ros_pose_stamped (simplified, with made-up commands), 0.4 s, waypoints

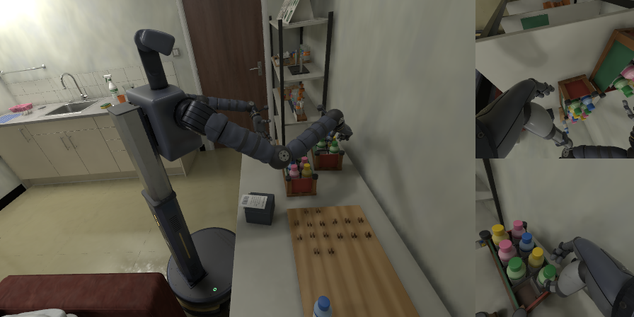R 677 -440 970, 11 32 -94, 95 -31 0, 40, tips 15 19 124, 24 74 126, 7 74 125, -10 41 64, -22 39 58. L 575 -94 972, -28 -96 7, 9 5 99, 96, tips 15 12 123, 21 -106 124, 4 -106 125, -13 -107 122, -28 -104 102. Base. Camera -310 -907 1572, 51 67 -54, 73 -67 -13
right_pose: {position: {x: 0.6771, y: -0.4405, z: 0.9703}, orientation: {x: -0.798, y: -0.577, z: -0.141, w: 0.100}}
right_gripper: {position: 0.0402}
right_thumb: {thumb_x: 0.0146, thumb_y: 0.0191, thumb_z: 0.1245}
right_index: {index_x: 0.0237, index_y: 0.0741, index_z: 0.1256}
right_middle: {middle_x: 0.0067, middle_y: 0.0745, middle_z: 0.1251}
right_ring: {ring_x: -0.0103, ring_y: 0.0411, ring_z: 0.0640}
right_little: {little_x: -0.0218, little_y: 0.0394, little_z: 0.0576}
left_pose: {position: {x: 0.5753, y: -0.0935, z: 0.9716}, orientation: {x: 0.678, y: -0.071, z: -0.130, w: 0.720}}
left_gripper: {position: 0.0960}
left_thumb: {thumb_x: 0.0151, thumb_y: 0.0120, thumb_z: 0.1231}
left_index: {index_x: 0.0211, index_y: -0.1057, index_z: 0.1242}
left_middle: {middle_x: 0.0040, middle_y: -0.1062, middle_z: 0.1253}
left_ring: {ring_x: -0.0125, ring_y: -0.1069, ring_z: 0.1215}
left_little: {little_x: -0.0281, little_y: -0.1044, little_z: 0.1022}
base: {forward: 0.0000, left: 0.0000, turn_left: 0.000}

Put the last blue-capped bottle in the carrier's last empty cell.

right_pose: {position: {x: 0.6148, y: -0.4853, z: 1.0202}, orientation: {x: -0.802, y: -0.571, z: -0.143, w: 0.103}}
right_gripper: {position: 0.0404}
right_thumb: {thumb_x: 0.0147, thumb_y: 0.0190, thumb_z: 0.1245}
right_index: {index_x: 0.0237, index_y: 0.0740, index_z: 0.1256}
right_middle: {middle_x: 0.0069, middle_y: 0.0746, middle_z: 0.1251}
right_ring: {ring_x: -0.0103, ring_y: 0.0402, ring_z: 0.0655}
right_little: {little_x: -0.0208, little_y: 0.0393, little_z: 0.0596}
left_pose: {position: {x: 0.5748, y: -0.0932, z: 0.9720}, orientation: {x: 0.680, y: -0.067, z: -0.130, w: 0.718}}
